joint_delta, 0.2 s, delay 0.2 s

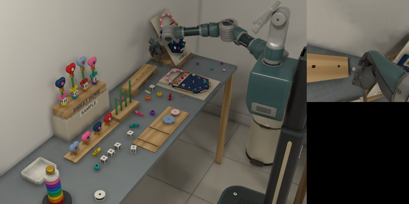R joints 94 37 -106 55 70 -57 58, 753 -317 79, -1 1 -100, 88 -48 -1, 12, tips 17 28 106, 18 66 108, 7 43 74, -10 40 66, -22 39 60. Torso joints 617. Base. Camera -147 1460 1155, 38 -73 -57, -89 -46 0

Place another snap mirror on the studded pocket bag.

R436465516392505561454501t500500500i500500500m500500500r500500500l500500500 B500500500
